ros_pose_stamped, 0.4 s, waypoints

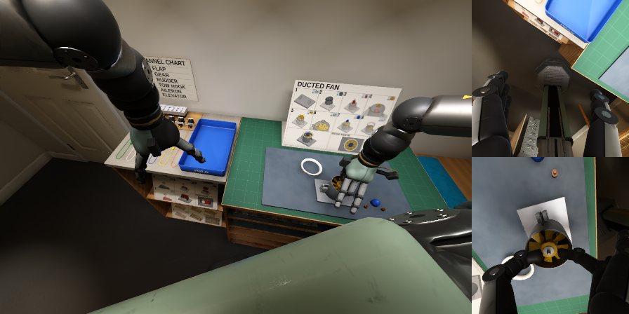R 290 -476 933, -2 1 -100, -81 59 2, 21, tips 0 -20 129, 23 101 130, 0 19 131, -23 97 134. L 405 68 1121, 0 0 -100, 0 -100 0, 126, tips 0 76 145, 23 -74 147, 0 -74 147, -23 -74 147. Base. Camera 125 -23 1469, 59 -17 -79, -28 -96 0
right_pose: {position: {x: 0.2905, y: -0.4765, z: 0.9333}, orientation: {x: 0.452, y: -0.892, z: -0.009, w: 0.004}}
right_gripper: {position: 0.0212}
right_thumb: {thumb_x: 0.0000, thumb_y: -0.0203, thumb_z: 0.1291}
right_index: {index_x: 0.0230, index_y: 0.1009, index_z: 0.1305}
right_middle: {middle_x: 0.0000, middle_y: 0.0187, middle_z: 0.1309}
right_ring: {ring_x: -0.0230, ring_y: 0.0966, ring_z: 0.1343}
left_pose: {position: {x: 0.4052, y: 0.0675, z: 1.1209}, orientation: {x: -1.000, y: 0.000, z: 0.002, w: 0.001}}
left_gripper: {position: 0.1261}
left_thumb: {thumb_x: 0.0000, thumb_y: 0.0757, thumb_z: 0.1449}
left_index: {index_x: 0.0230, index_y: -0.0740, index_z: 0.1466}
left_middle: {middle_x: 0.0000, middle_y: -0.0740, middle_z: 0.1466}
left_ring: {ring_x: -0.0230, ring_y: -0.0740, ring_z: 0.1466}
base: {forward: 0.0000, left: 0.0000, turn_left: 0.000}

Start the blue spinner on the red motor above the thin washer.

right_pose: {position: {x: 0.2893, y: -0.4783, z: 0.9372}, orientation: {x: 0.450, y: -0.893, z: -0.008, w: 0.003}}
right_gripper: {position: 0.0250}
right_thumb: {thumb_x: 0.0000, thumb_y: -0.0236, thumb_z: 0.1292}
right_index: {index_x: 0.0230, index_y: 0.1022, index_z: 0.1292}
right_middle: {middle_x: 0.0000, middle_y: 0.0217, middle_z: 0.1309}
right_ring: {ring_x: -0.0230, ring_y: 0.1017, ring_z: 0.1295}
left_pose: {position: {x: 0.4051, y: 0.0676, z: 1.1209}, orientation: {x: -1.000, y: 0.000, z: 0.001, w: 0.002}}
